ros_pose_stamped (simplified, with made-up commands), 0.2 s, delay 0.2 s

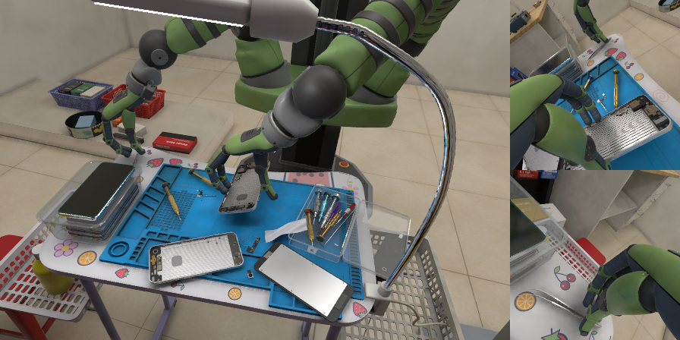R 567 -370 28, -3 6 -100, 40 -91 -7, 15, tips 15 26 147, 24 56 144, 6 56 144. L 650 -56 55, 0 0 -100, -5 100 0, 81, tips 15 11 143, 23 -85 144, 6 -86 144. Camera 1110 80 477, -76 -20 -61, -28 96 3
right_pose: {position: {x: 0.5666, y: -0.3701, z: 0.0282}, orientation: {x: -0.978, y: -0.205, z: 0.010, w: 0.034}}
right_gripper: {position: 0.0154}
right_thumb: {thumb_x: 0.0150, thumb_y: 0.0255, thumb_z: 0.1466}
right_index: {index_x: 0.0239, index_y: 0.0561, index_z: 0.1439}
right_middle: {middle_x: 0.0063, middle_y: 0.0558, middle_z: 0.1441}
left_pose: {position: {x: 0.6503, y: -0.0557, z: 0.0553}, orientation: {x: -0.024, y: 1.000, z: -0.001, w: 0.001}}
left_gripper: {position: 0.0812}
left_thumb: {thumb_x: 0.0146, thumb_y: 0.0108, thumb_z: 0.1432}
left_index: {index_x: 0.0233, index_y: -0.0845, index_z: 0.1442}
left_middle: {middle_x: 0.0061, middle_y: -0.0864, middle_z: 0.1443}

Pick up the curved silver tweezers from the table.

right_pose: {position: {x: 0.5650, y: -0.3721, z: 0.0152}, orientation: {x: -0.979, y: -0.202, z: 0.007, w: 0.032}}
right_gripper: {position: 0.0156}
right_thumb: {thumb_x: 0.0149, thumb_y: 0.0257, thumb_z: 0.1466}
right_index: {index_x: 0.0241, index_y: 0.0563, index_z: 0.1439}
right_middle: {middle_x: 0.0062, middle_y: 0.0557, middle_z: 0.1442}
left_pose: {position: {x: 0.6503, y: -0.0558, z: 0.0554}, orientation: {x: -0.024, y: 1.000, z: -0.001, w: 0.001}}
left_gripper: {position: 0.0663}
left_thumb: {thumb_x: 0.0142, thumb_y: 0.0065, thumb_z: 0.1439}
left_index: {index_x: 0.0231, index_y: -0.0811, index_z: 0.1437}
left_middle: {middle_x: 0.0060, middle_y: -0.0837, middle_z: 0.1437}
